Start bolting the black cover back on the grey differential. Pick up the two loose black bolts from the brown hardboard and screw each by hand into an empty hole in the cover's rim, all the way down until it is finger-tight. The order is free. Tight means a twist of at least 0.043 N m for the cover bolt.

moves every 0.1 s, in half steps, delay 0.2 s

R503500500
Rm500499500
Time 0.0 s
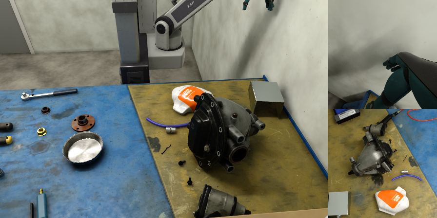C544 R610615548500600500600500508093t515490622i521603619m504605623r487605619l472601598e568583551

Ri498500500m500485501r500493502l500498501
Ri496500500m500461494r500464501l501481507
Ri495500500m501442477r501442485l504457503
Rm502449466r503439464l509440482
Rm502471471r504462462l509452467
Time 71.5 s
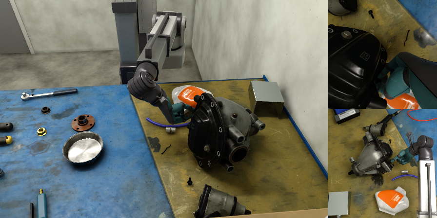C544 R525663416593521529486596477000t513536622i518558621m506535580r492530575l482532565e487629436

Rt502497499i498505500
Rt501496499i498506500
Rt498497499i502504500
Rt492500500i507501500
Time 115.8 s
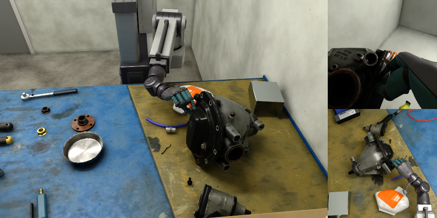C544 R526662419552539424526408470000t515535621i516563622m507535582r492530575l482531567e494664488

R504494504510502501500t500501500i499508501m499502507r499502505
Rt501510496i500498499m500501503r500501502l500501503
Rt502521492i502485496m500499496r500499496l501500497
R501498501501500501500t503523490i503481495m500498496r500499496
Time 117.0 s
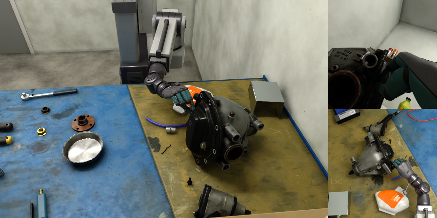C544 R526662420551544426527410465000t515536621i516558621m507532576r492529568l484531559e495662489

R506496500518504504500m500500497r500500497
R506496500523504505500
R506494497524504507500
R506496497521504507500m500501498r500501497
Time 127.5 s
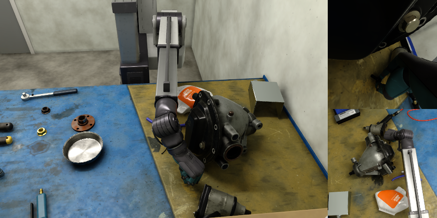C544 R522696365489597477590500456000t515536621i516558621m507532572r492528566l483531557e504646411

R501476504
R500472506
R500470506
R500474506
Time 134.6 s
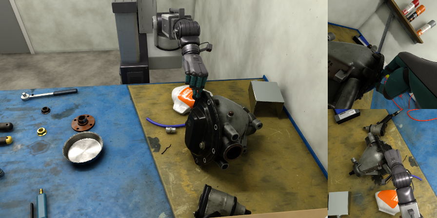C544 R529642419491592463527466410000t515535622i516560622m507533570r492528565l483531557e520613486

Rt500499500i500501500r500500499l501500500
Rt500498500l500500501
Rt500495500i499506501m500500503r500500502l500500502
Rt500494500i499507501m500502505r500501506l500500505
Ri499505501m500502507l500501510
Rm500502511r500500505l500500506
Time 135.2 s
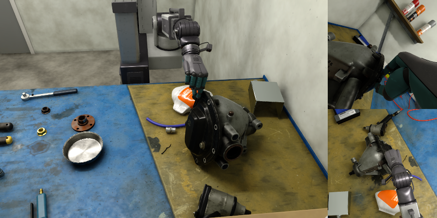C544 R528642419491592463527466410003t515531622i516565623m507533572r492528566l483531557e520613486

Rr499502507
Rm500502507l500500505
Rm500501504
Rr500501502l499502505
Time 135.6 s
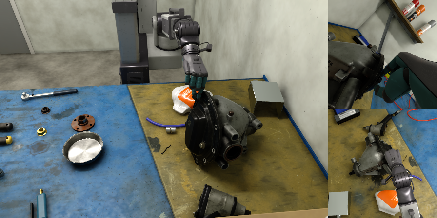C544 R528642419491592463527466410009t515528622i515568623m507535583r491530575l483531564e520613486

R501498501501498493500m500500502l500502503
R497498500504494484500l500501502
R494498500507492479500
R493498499509490473500l500500501
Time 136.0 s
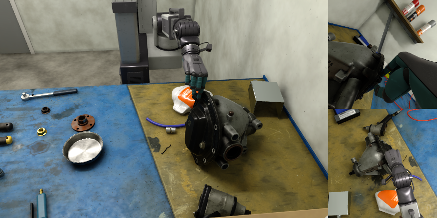C544 R529642419495593463526466410009t515528622i515568623m507536586r491531578l482532570e518613485

R494498497511486469500
R494498497511486466500
R493498499509486464500
R493500499512486464500
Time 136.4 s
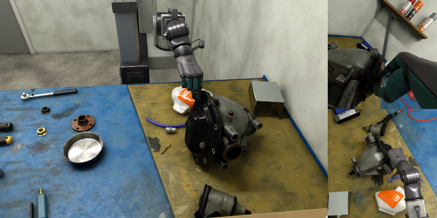C544 R528642419517594470527466410009t515528622i515568623m507536587r491531578l482532570e508613481

R493500499512484464500
R494500497512484464500
R494500497511486466500
R494502497511486466500
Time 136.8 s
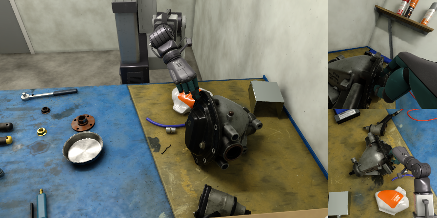C544 R527642419543588480528467410009t515528622i515568623m507536587r491531578l482532570e497615475

R496502499512486464500
R497504497512486464500
R497504497512486464500
R497504497512484464500
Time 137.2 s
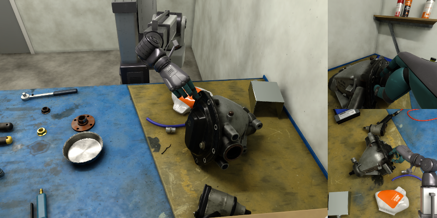C544 R526642419565576493528467410009t515528622i515568623m507536587r491531578l482532570e488622469

R499504499511484466500
R499504499511486466500
R499504499511486466500
R500504497512486464500
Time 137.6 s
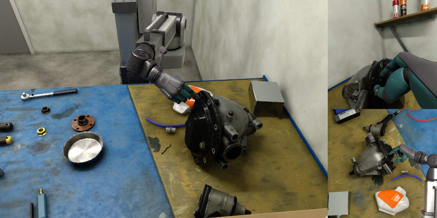C544 R526642418582557506530467411009t515528622i515568623m507536587r491531578l482532570e481630462

R501506499511486466500
R501506499511486469500
R503504500509488473500
R503504500509490476500
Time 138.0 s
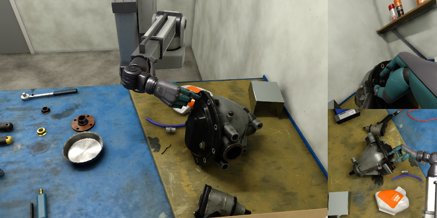C544 R526643418592534518530466411009t515528622i515568623m507536587r491531578l482532570e478641456

R503502500505494483500
hold
hold
hold
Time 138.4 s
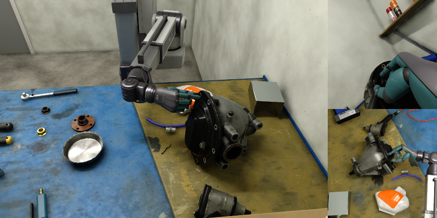C544 R526643418595519525530466411009t515528622i515568623m507536587r491531578l482532570e477646453

hold
R507500504t500502501i500497500
R510502504501500499500t500503500i500495500r500500499
R510502504t501510497i502489498m500499497r500499497l501500498
Rt500502500i500498500m499500500r500500499l500500501
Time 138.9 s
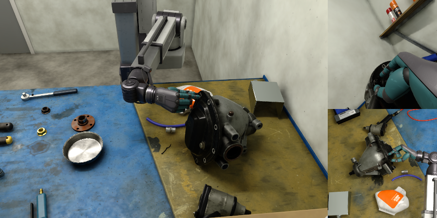C544 R527643418595518525530466411007t515529622i515565623m507536587r491531578l482532570e478647453

Rt500499500i500503500
Rt499496502i499506501r500500501
Rt500499501i500499500m500501501
Rt500504500i501496499
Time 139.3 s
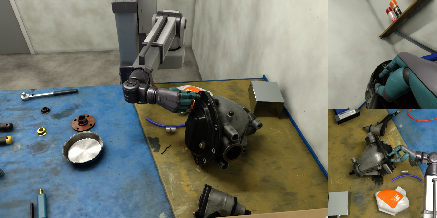C544 R528643418595518525530467411004t515531622i516564623m506536586r491531578l482532570e478647453

Rt500507499
Rt500506500i500497500
Rt500499500i499504501
Rt500499500i499503501
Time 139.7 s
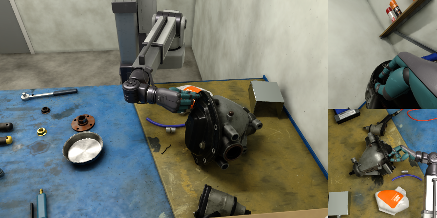C544 R528643418595518525530467411000t515534622i516561622m506537587r491531579l482532571e478647453

Ri500499500
Ri501496499r500500499
Ri501495499
hold
Rt500503499i499505501
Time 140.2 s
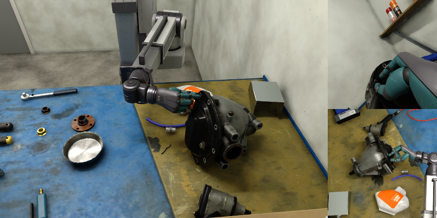C544 R528643418595518525530467411000t515533622i516561622m506537587r491531578l482532571e478647453

Rt501508497i499500500m500499497r500499497l501500498
Rt501512496i500495499m501498496r500499496l502499496
Rt501512496i501492498m501498496r500499496
Rt501514496i501491498m500498496r500499496l502500496
Rt501514496i501491498m500498496r500499496l502500496
Rm500498496r500499496l501499496
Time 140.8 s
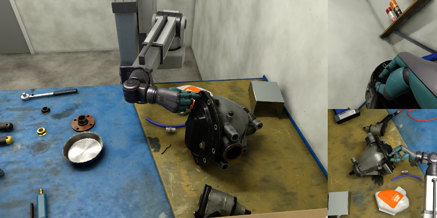C544 R528643418595518525530467411000t515536621i516560622m507534583r491530575l483531566e478647453

Rt502514495m500499496r500499496l501499496
Rm500499496r500499496l500499496
Rm500499496r500499496
Rm500499496r500499496l500501498
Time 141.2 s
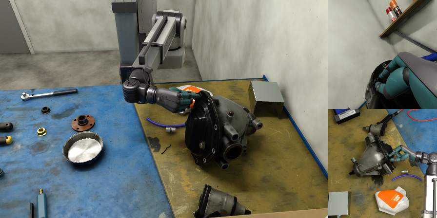C544 R527643418595518525530467411000t515536622i516559622m507533578r492529570l484530560e478647453

Rm500499496r500500496
hold
Rt502512496i502489497m500500502r500500501l500500501
Rt500500499i501500500m500501504r500500504l500500503
Rt499495500i500505501m500501505r500500505l500500504
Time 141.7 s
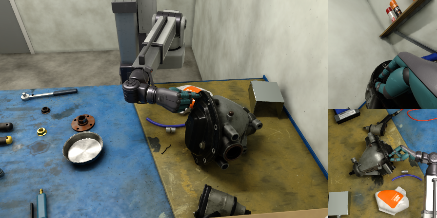C544 R527643418595518525530467411000t515536622i516559622m507531573r492528567l483531558e478647453

Rt497496500i503504501m500502505r500501504l500500504
Rt493500500i507501501r500501504l500500503
Rt490504500i510497500m500501503l500500503
Rt490506500i508494499m500501503r500501503
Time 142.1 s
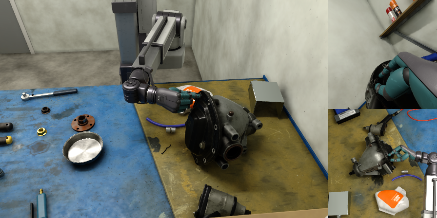C544 R528643418595518525530467411001t512532622i520563623m507533579r492529573l483530562e478647453

Rt496507500i503493499
Rt504510499i498491498m500501502l500501501
Rt509515497i494488496m500500502r500500501l500501501
Rt512512498i495491497
